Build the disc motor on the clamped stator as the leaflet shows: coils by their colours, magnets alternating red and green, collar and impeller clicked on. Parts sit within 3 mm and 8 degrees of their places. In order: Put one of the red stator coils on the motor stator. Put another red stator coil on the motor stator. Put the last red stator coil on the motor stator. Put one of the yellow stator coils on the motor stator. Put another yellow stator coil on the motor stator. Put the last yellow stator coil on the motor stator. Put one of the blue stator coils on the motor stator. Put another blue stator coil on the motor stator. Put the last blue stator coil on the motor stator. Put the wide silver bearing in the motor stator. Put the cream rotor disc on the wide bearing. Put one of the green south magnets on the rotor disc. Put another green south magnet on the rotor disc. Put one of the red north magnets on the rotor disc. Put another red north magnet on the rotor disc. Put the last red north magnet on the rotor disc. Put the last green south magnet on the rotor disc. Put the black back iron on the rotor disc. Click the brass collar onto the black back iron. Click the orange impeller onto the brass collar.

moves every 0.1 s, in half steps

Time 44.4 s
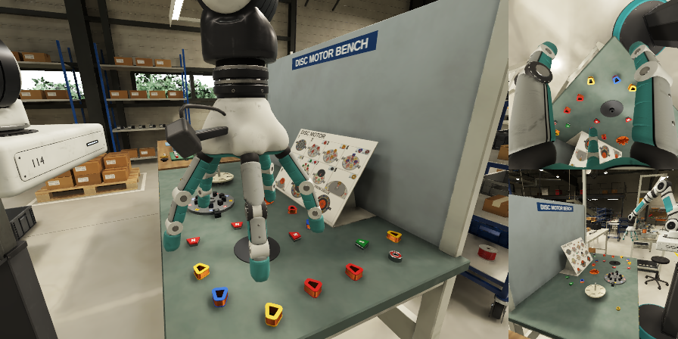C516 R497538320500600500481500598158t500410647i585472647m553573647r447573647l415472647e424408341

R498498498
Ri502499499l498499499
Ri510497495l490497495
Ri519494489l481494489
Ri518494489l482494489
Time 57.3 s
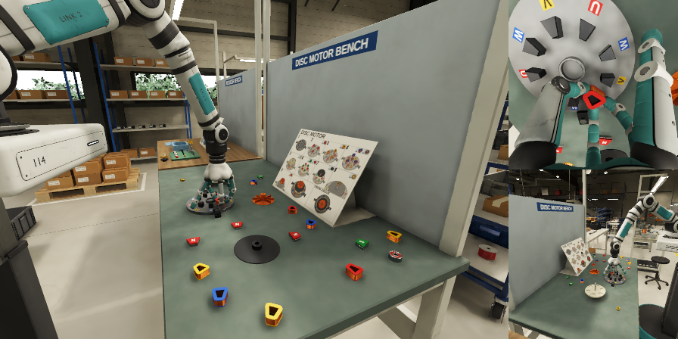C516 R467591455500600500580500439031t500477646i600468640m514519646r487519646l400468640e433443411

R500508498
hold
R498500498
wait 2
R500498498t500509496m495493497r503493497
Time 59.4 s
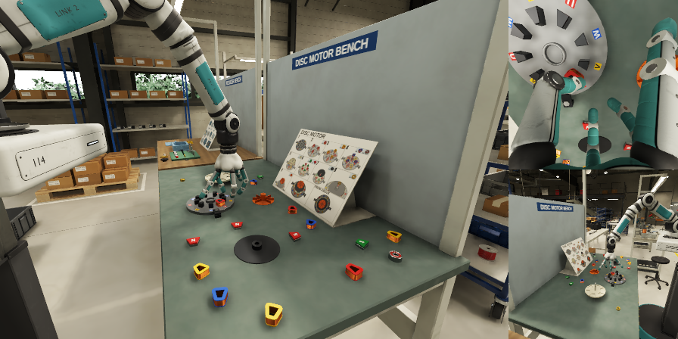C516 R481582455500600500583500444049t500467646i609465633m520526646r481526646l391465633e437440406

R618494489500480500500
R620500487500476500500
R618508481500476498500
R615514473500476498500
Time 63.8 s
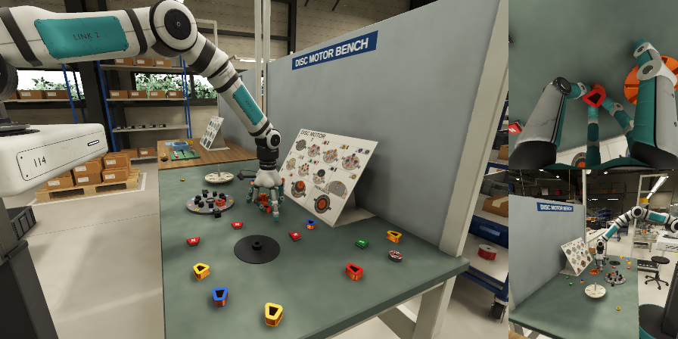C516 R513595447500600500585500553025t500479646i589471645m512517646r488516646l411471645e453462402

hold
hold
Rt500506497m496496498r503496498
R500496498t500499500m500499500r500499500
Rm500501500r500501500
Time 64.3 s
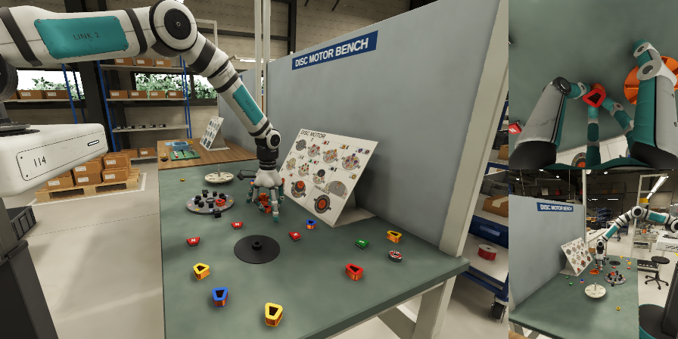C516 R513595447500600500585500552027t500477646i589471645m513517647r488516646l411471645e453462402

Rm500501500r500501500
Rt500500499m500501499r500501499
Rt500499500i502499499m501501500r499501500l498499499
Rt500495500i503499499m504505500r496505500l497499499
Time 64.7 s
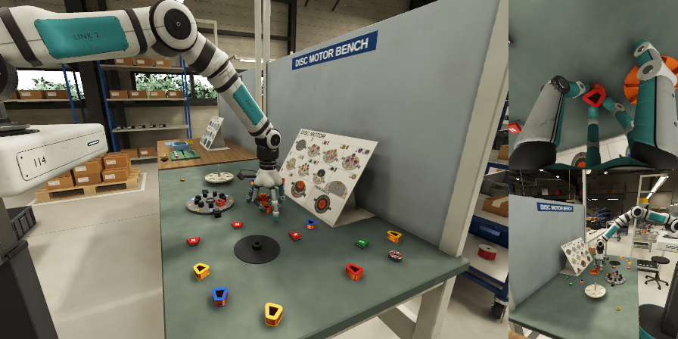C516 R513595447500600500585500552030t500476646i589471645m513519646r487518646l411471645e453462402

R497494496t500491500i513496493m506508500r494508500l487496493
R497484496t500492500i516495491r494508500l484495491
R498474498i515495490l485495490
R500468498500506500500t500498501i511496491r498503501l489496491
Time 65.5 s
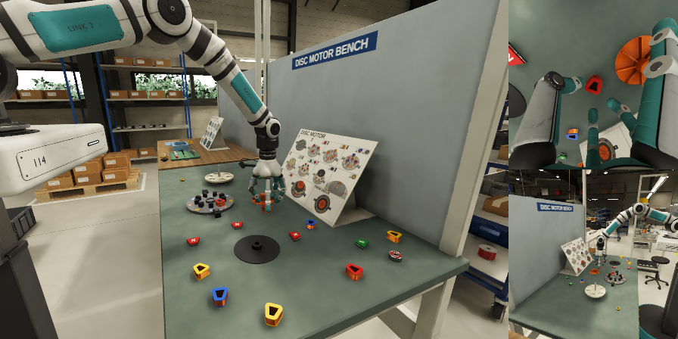C516 R513585447500600500598500519050t500467647i609464632m519526646r480527647l391464632e451455401

R498482498502592500500
R496492499500594500500
R496502499500590500500
R496512499500576500500
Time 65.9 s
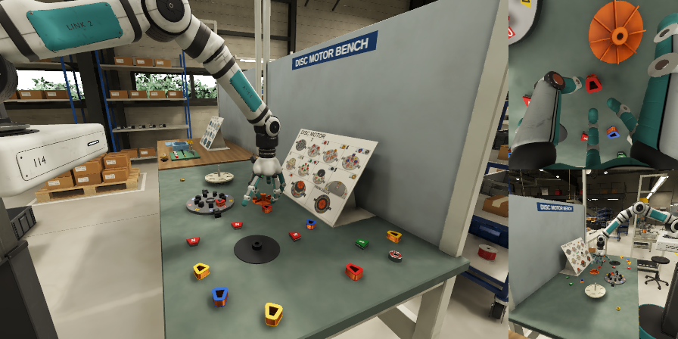C516 R512585447500600500588500452050t500467647i612464630m519526646r480527647l388464630e451454400

R496518501500560500500
R496520501500540500500
R496518499500522500500
R498508498
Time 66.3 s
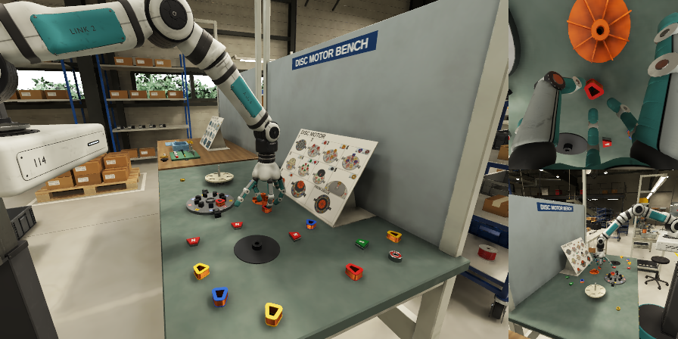C516 R512589447500600500572500430050t500467647i612464629m519526646r480527647l388464629e452457402

R498502498502502500500
hold
hold
R499516496t500502500m499499500r501498500
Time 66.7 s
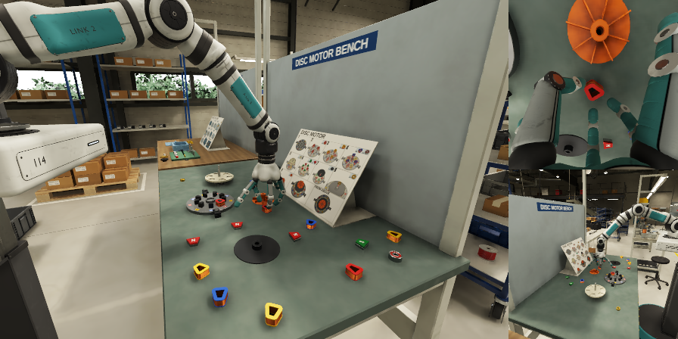C516 R512590447500600500572500430050t500467647i612464629m519526646r480527647l388464629e452457401

R499532496t500506500m497496500r504495500
R499528496t500509500m495493500r505493500
R500510498t500505500i501500500m497496500r504495500
R500500498500500498500t500505500m497496500r504495500
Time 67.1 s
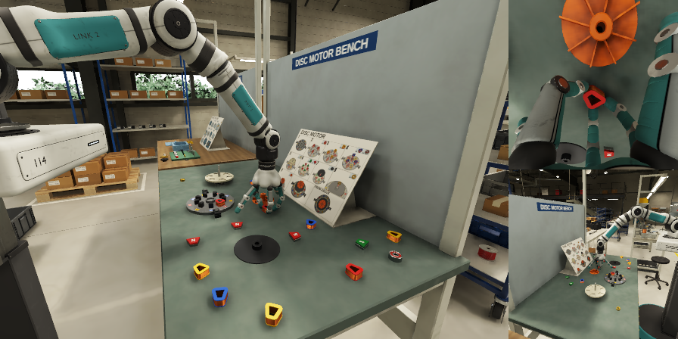C516 R512595447500600500572500430035t500474647i613464629m515521646r485521647l388464629e453461402

R498496498t500502499m500499500r501499499
Rt500506497i498501502m497496498r503496497l502500502
Rt500511495i494502505m495492496r505492495l505501504
Rt500513494m493491495r507490495l506502505
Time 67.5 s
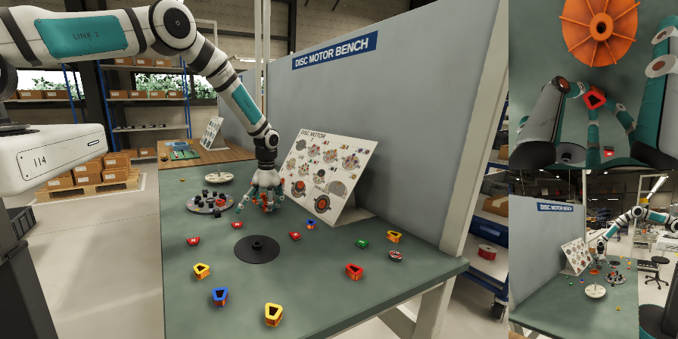C516 R512595447500600500572500430032t500477646i610465632m514520646r486519646l391464632e453461402

Ri494502505l506502505
R499494496i494502505l506502505
R499490496i494502505m494491495l506502505
R498480498i494502504l506502504
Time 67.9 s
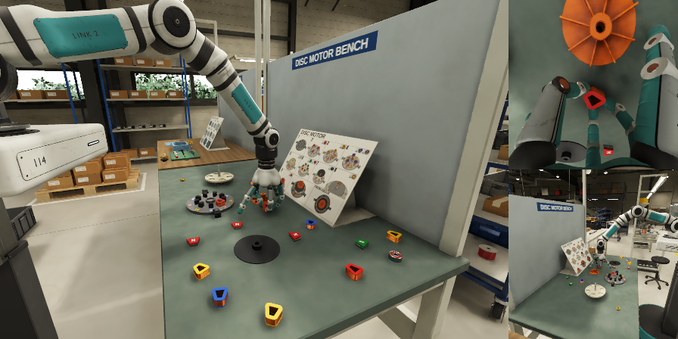C516 R512594447501600500572500430031t500477646i603467638m514520646r486519646l398467638e453460402

R498470498500498500500i493502504l506502504
R496464499500488500500i493502504l506502504
R490462502500474500500i493502504l507502504
R470460515500450500500i493502504l506502504
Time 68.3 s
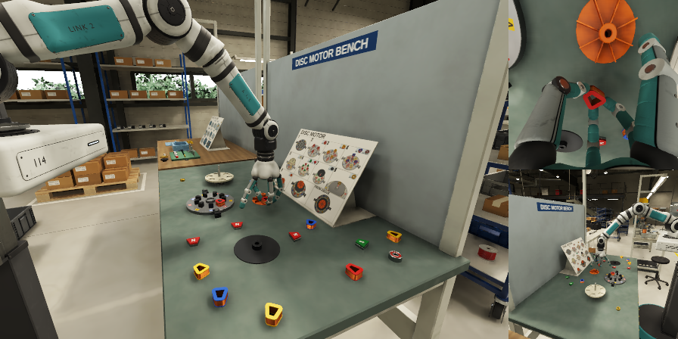C516 R510586448501600500581499442031t500477646i595470642m514520646r486519646l405469642e451455401

R448460528500428500500i493502503
R426470542498414500500l503501502
R409482551498406502500l501500500
R404490554500402502500
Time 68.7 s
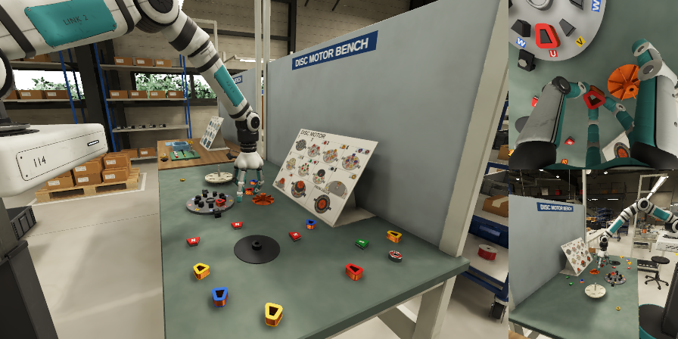C516 R493581458500600500600500505031t500477646i589471645m514520646r487519646l409470644e443447406

R406494551500402500500
R405498549500402500500l502501500
R405502549500402502500
R406508545500404502500
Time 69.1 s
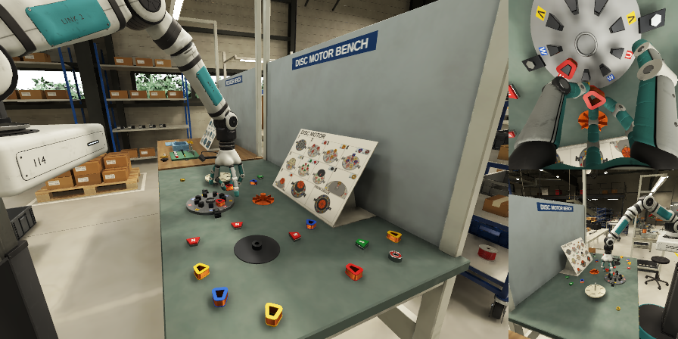C516 R473582470500600500570500572031t500477646i589471645m514520646r487519646l411471644e433444413

R412512542500408502500
R429514533500420502500
R447514524502436500500
R470510512502456500500
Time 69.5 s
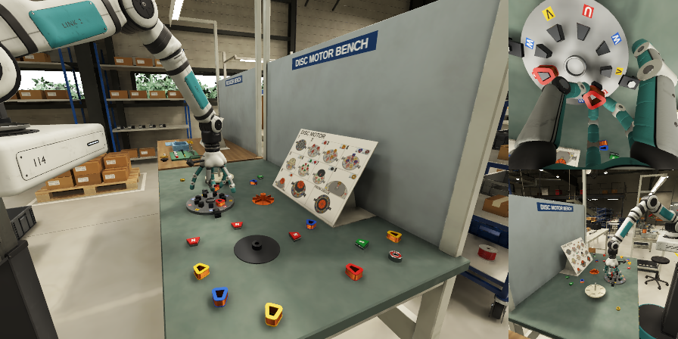C516 R459585477500600500521500598031t500477646i589471645m514520646r487519646l411471644e425445418

R486506502500474502500
hold
R500498498500498500500
hold
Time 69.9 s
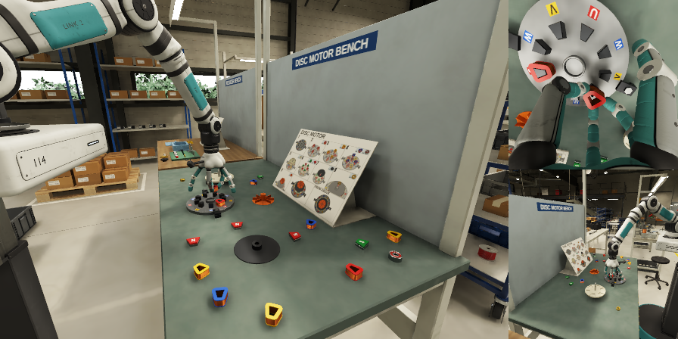C516 R458586477500600500513500599031t500477646i589471645m514520646r487519646l411471644e425446419

hold
R500498498
R500502498502500502500
R502506498503500504500
R501508496
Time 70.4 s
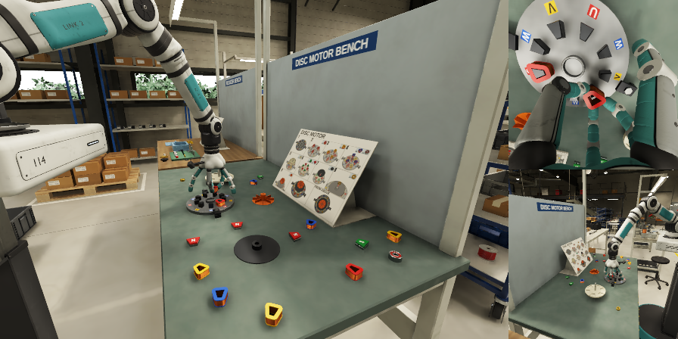C516 R459587477498600501513499599031t500477646i589471645m514520646r487519646l411471644e426447419

R499508496500500502500
R498508498
R498506498
R498506498
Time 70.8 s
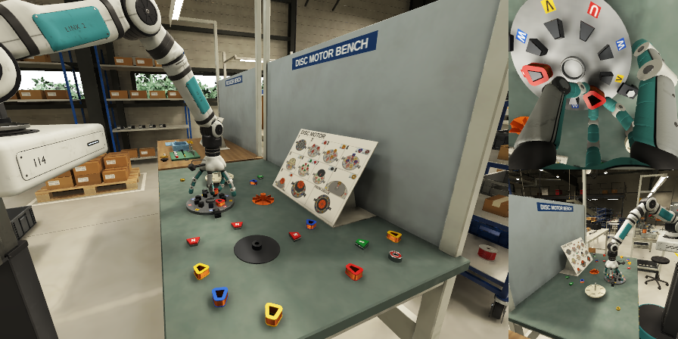C516 R459589477497600501513500599031t500477646i589471645m514520646r487519646l411471644e426448419

R498506498
R500508498
R500508498
R497508496
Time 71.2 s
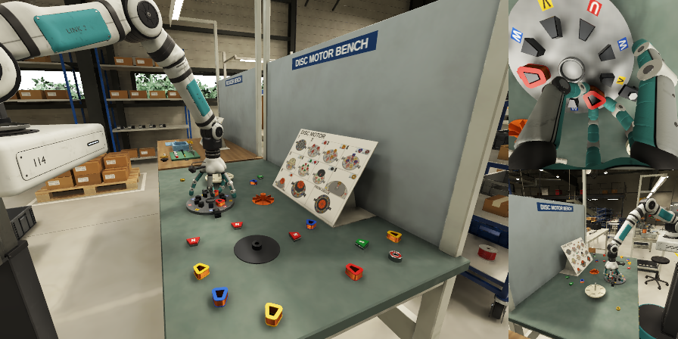C516 R459591477497600501513499599031t500477646i589471645m514520646r487519646l411471644e427450420

R497506496
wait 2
Rt500508496m495493496r504493497l500500501
Rt500503499m498498499r501498499l500500501
Rt500499500m500501500r500501500l501500500
R500498498l501500500
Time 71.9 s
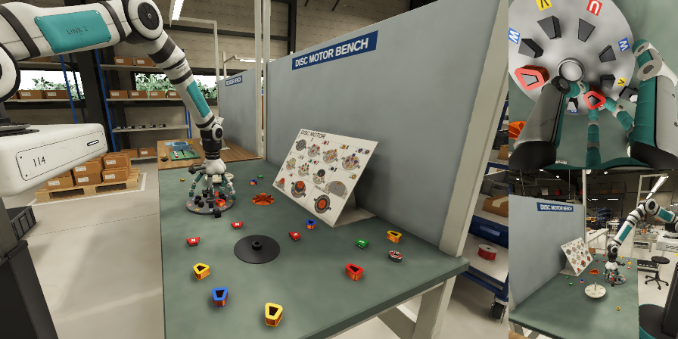C516 R459592477497600501513499599034t500475646i589471645m515521646r486520646l411471645e427451420

Rt500499500m501501500r500501500
Rr499501500
Rt500497500i503499499m502502500r497503500l496499498
R498494498t500492500i510497495m504505500r495505500l490497495
R498484498i513496493m504505500r496505500l484495491
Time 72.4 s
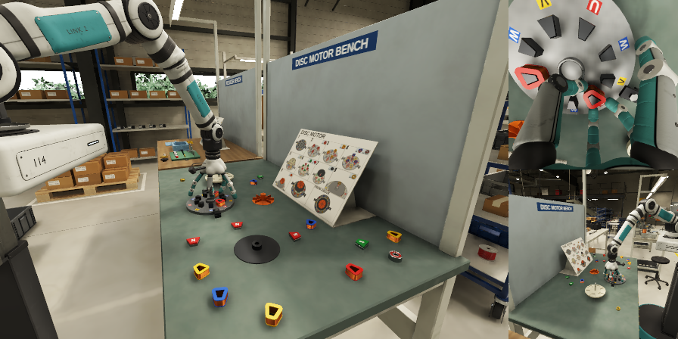C516 R459592477497600501513499599042t500471646i594469642m517524646r483524646l405469642e427450420

R497472496t500493500i513496492r497504500l485495490
R499466494500508500500i512496492l488496491
R506466491500520500500t500499500i510497492l491497493
R523472471500540500500i508497493l494498495
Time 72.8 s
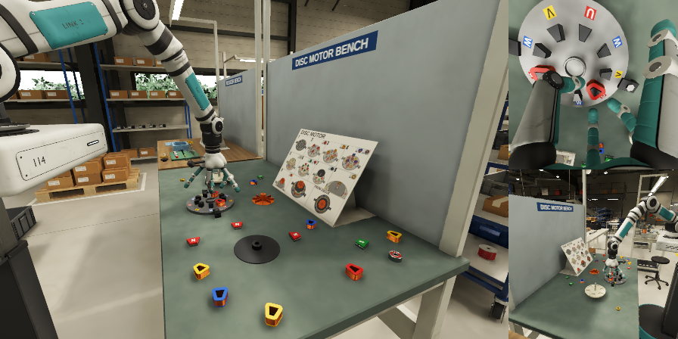C516 R460585476498600501524500597050t500466646i609465633m519527646r481527646l389464631e426446418

R545476447500558500500t500501500
R568480423500566498500
R581482408500566498500l499500499
R586488401500562500500
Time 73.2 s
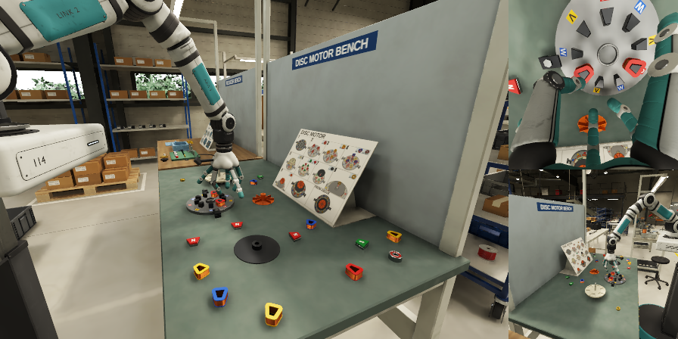C516 R475581458499600502567499574050t500467646i612463629m519527646r481527646l388463630e433440409

R588492401500558500500
R590496401498556498500
R590496403498554498500
R590500403500554500500
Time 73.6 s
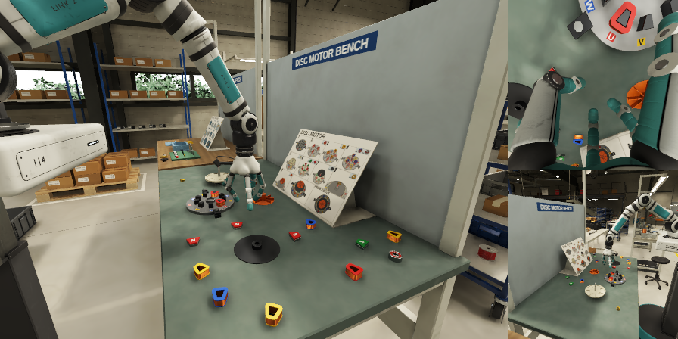C516 R496581437500600502592500540050t500467646i612463629m519527646r481527646l387463629e443439398

R590502403500554500500
R590504403498554498500
R588506403498552498500
R588506401498552498500
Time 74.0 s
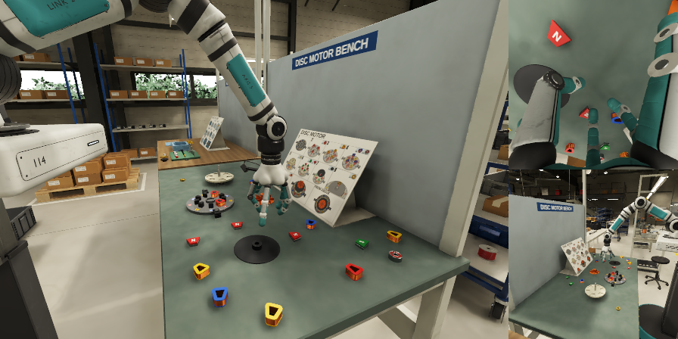C516 R516583416500600501600500500050t500467646i612463629m519527646r481527646l387463629e453443386

R588508399498552498500
R588506399500552500500
R585506397500550500500
R583506396498550498500
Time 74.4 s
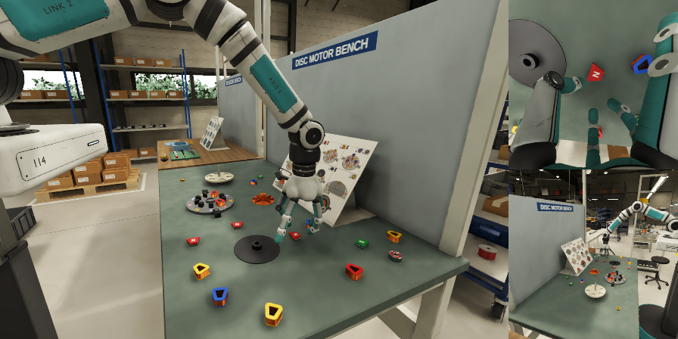C516 R535584393500600501592501461050t500467646i612463629m519527646r481527646l387463629e462450374

R581506396498550498500
R579506398500550498500
R572506402500548500500
R558508416498542500500
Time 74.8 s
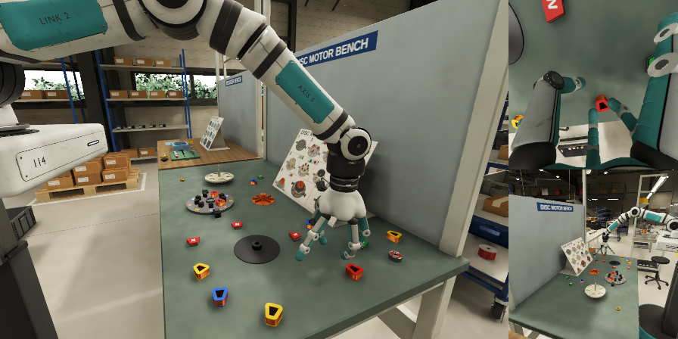C516 R552586372499600500571501430050t500467646i612463629m519527646r481527646l387463629e469461363

R545512435498536498500
R528512461500528498500
R512510478500518498500
R505506491500508498500
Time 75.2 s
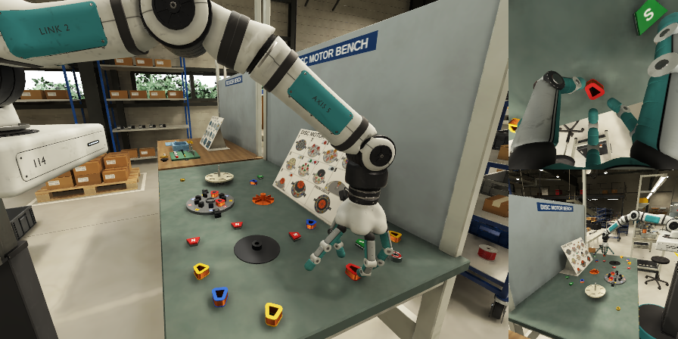C516 R557589364500600500557500418050t500467646i612463629m519527646r481527646l387463629e472470358

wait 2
R498498498500500500500
hold
R498502498t500501500m500499500r501499500
R498520498t500504500m497497500r503496500
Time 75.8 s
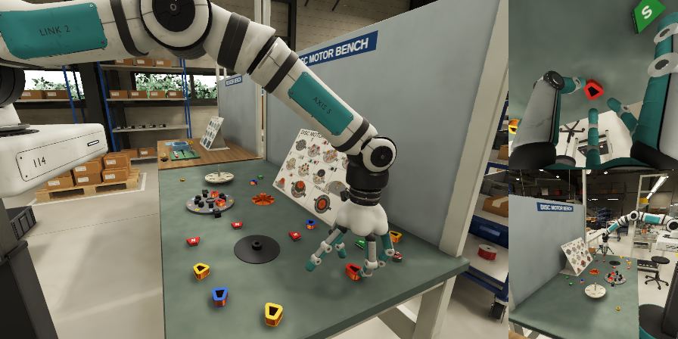C516 R558589364500600500557500418050t500467646i612463629m519527646r481527646l387463629e472471358

R498534498t500507500m495494500r505493500
R498526500t500510500m494492500
R498510500t500504500m498496500
Rt500504500m497496500r503496500
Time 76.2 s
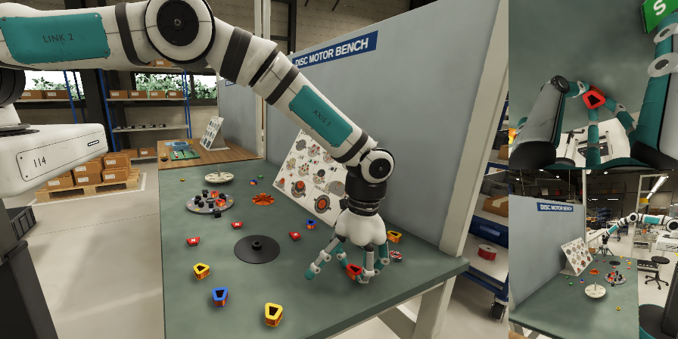C516 R558595364500600500557500418034t500475646i612463629m515521647r485521647l387463629e473475358

Rt500502499m499498499r502498499l501500501
Rt500507497i496501504m496495497r504495497l505502504
Rt500512494i494502505m494491495r506491495l506502505
Ri494502505l506502505
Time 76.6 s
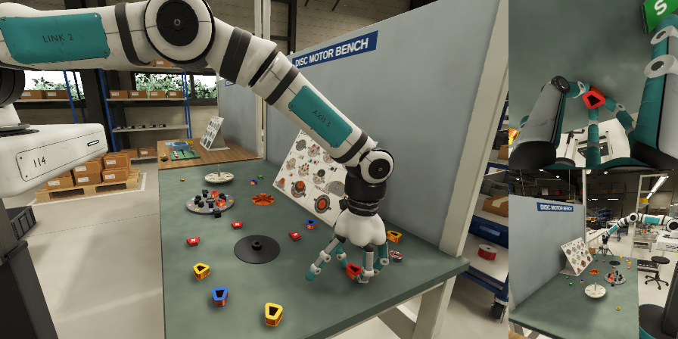C516 R557595364500600500557500418031t500476646i610464632m514519646r486519646l391465632e473475358

Rt500512494i494502505m494491495r506491495l506502505
R498494498i494502505l506502505
R498490498i494502504l506502504
R498480498i494502504l506502504
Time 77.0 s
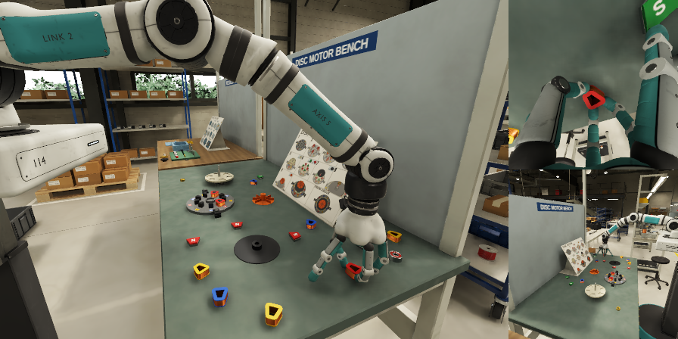C516 R557594364500600500557500418031t500477646i602467638m514519646r486519646l398467638e473474358

R498472498i494502504l507502504
R498472498500490500500i493502504l507502504
R494478503500474500500i493502504l507502504
R478484514500450500500l507502503
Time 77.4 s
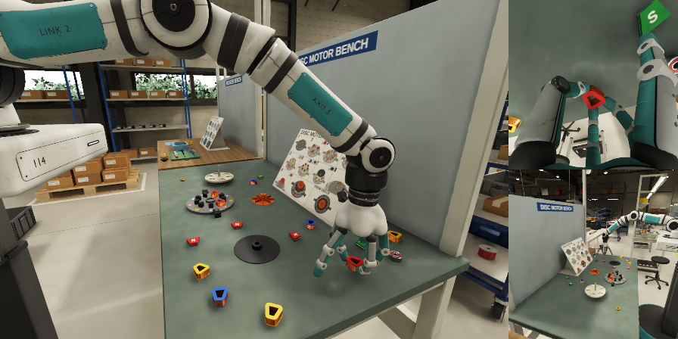C516 R557589364500600500564500424031t500477646i594469643m514519646r486519646l406469643e472470358

R462486527500430500500i496502502
R443486543500416500500
R427486558500408502500
R418486565500408502500i498501501l500500501
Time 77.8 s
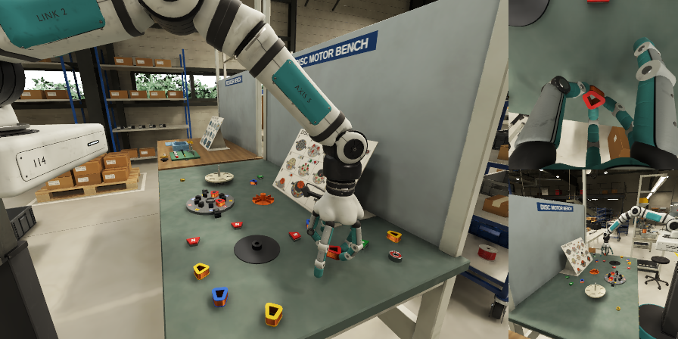C516 R546587374500600500597500474031t500477646i591471644m514519646r486519646l411471645e468458363

R413486568500408500500
R409488569500410500500
R409488571500412502500
R409488571500410502500
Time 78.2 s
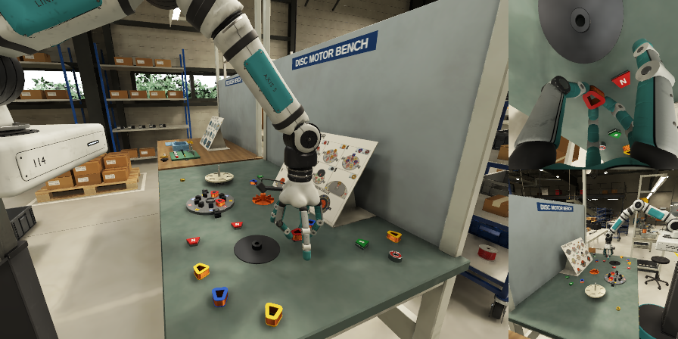C516 R526585389500600500591500542031t500477646i589471645m514519646r487519646l411471645e461445372

R411488571500410500500
R411490571500410500500
R411490571500408502500
R413492570500408502500
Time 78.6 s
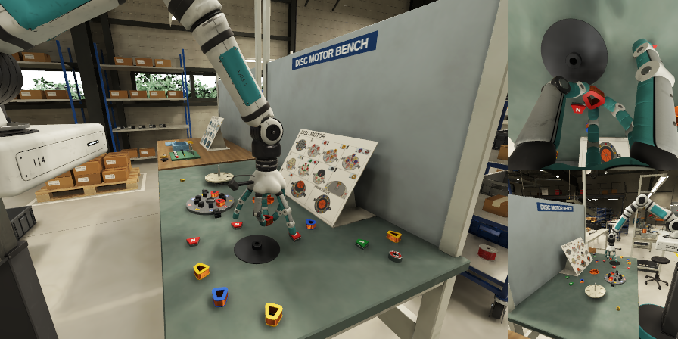C516 R507583406501600500543500590031t500477646i589471645m514519646r487519646l411471645e452437381

R413492570500408502500
R411492571500408502500
R409494571502410502500
R411496573502412502500
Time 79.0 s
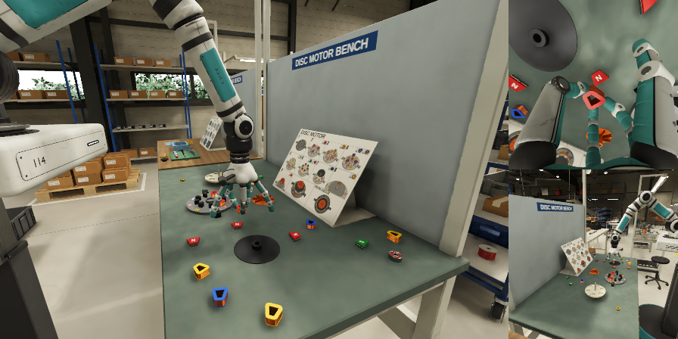C516 R488582422500600500474500597031t500477646i589471645m514519646r487519646l411471645e443433391

R409498573500412502500
R407498573500412500500
R407498573502414500500
R407500571502414502500
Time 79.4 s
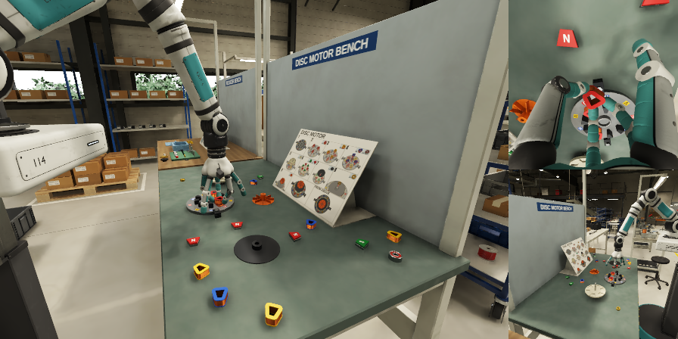C516 R468582439500600500420501560031t500477646i589471645m514519646r487519646l411471645e432431401

R409502571500412502500
R414506566500412502500
R421510559500414502500
R441512543502426502500
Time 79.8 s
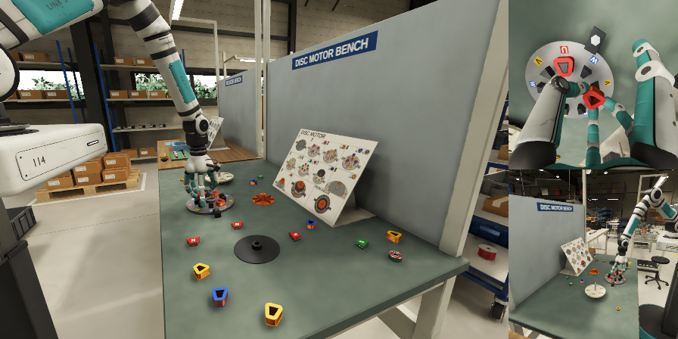C516 R449583454500600499400500497031t500477646i589471645m514519646r487519646l411471645e422433410

R460512527502440500500
R480508514502458500500
R493504505500474502500
R498502500
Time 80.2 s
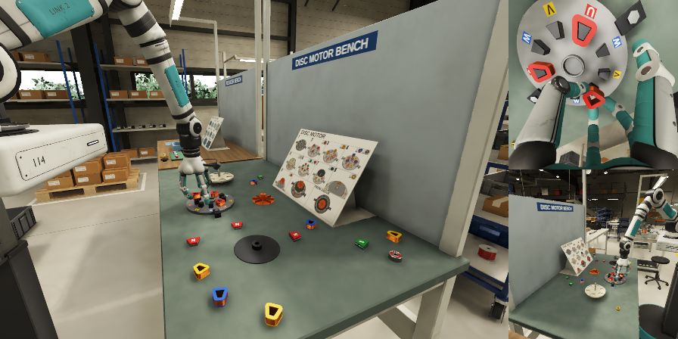C516 R444586459500600499407499463031t500477646i589471645m514519646r487519646l411471645e420435414

R500500498502498500500
hold
hold
R497498496500500500500
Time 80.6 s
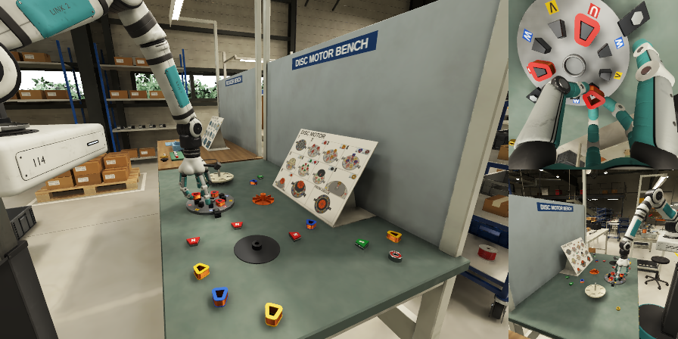C516 R444586459500600500407500462031t500477646i589471645m514519646r487519646l411471645e420435414

R499502496
R499506496r505491495
R500506498
R500506498
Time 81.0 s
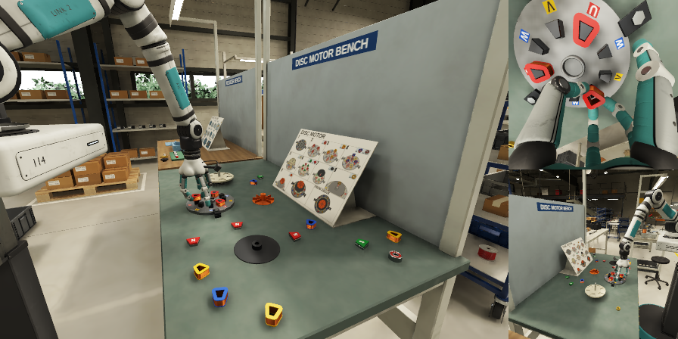C516 R444588458500600500407500462031t500477646i589471645m514519646r486519646l411471645e420436414

R500508498
R500508498
R498506498t500510496m496492497r504492497
R498506498t500508496m497494497r503494497
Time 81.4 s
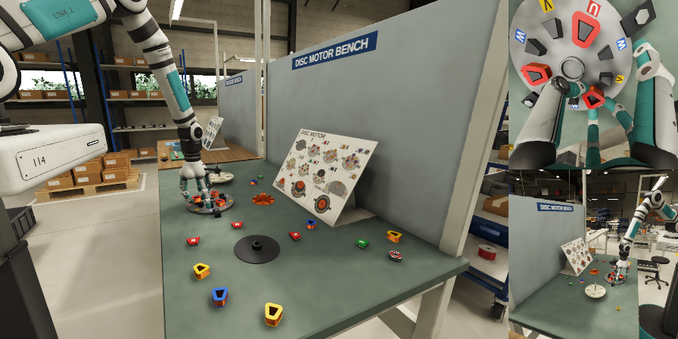C516 R444590459500600500407500462031t500476646i589471645m514519646r486519646l411471645e421437415

R497508496
R499508496m497494497r503494497
R500506498
R500506498
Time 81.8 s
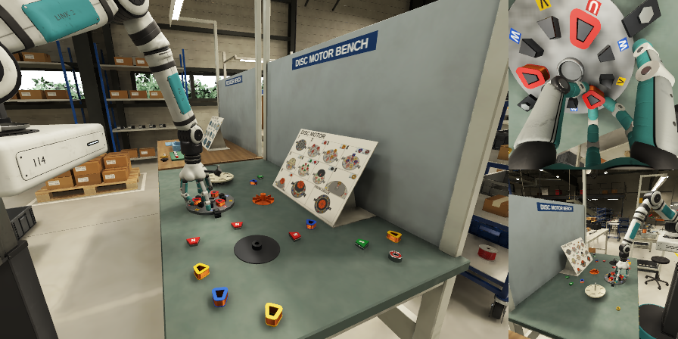C516 R444592458500600500407500462031t500476646i589471645m514519646r486519646l411471645e421439416

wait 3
Rt500506497m498495498r503495498
Rt500502499m499498499r501498499
Rt500499500m500501500r500501500
hold
Rt500499500m501501500r499501500
hold
Rt500497500m502502500r498502500
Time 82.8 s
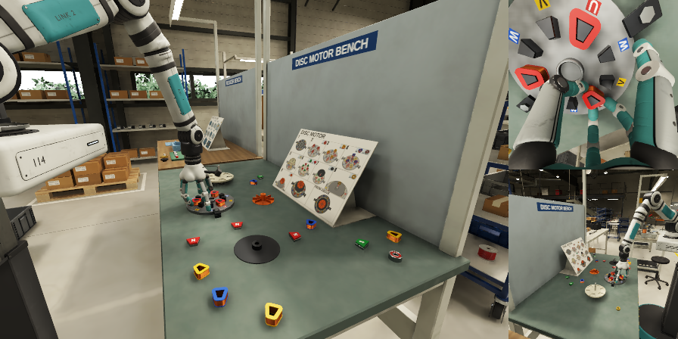C516 R444592458500600500407500462035t500474646i589471645m515521646r485521646l411471645e421439416

R498494498t500494500i508497496m504505500r496505500l492498496
R498482498t500494500i513495492m504505500r496505500l487496492
R500470498t500494500i516495490r497504500l487496492
R501464494500502500500t500497500i513496491l487496491
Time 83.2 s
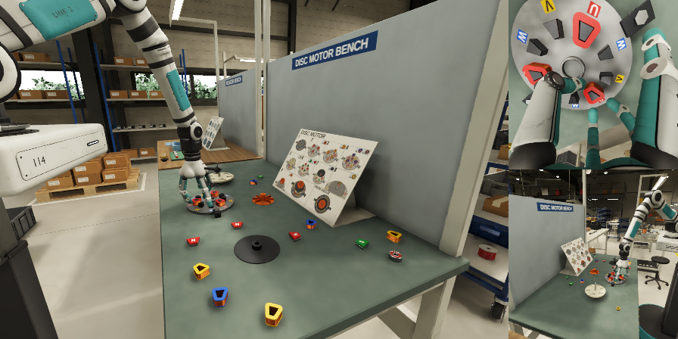C516 R444588458500600500407500462048t500467646i603467637m519526646r481526646l399467638e421437415

R505464483500508500500i511497491m501501500l488496491
R521468458500520500500i507497494r500501500l491497493
R537476433500532500500i505498496l495498495
R550484406502544500500
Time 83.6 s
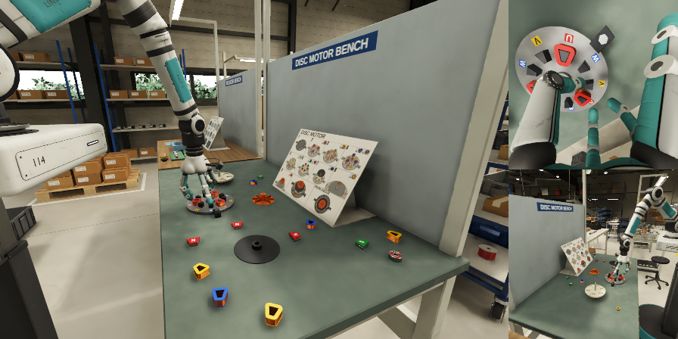C516 R450582448500600501402500480050t500467646i613463629m519526646r481526646l390464631e422430408

R560488390502552500500l498499498
R562492383500556498500
R562498381500556498500i501500499
R562500381500556498500
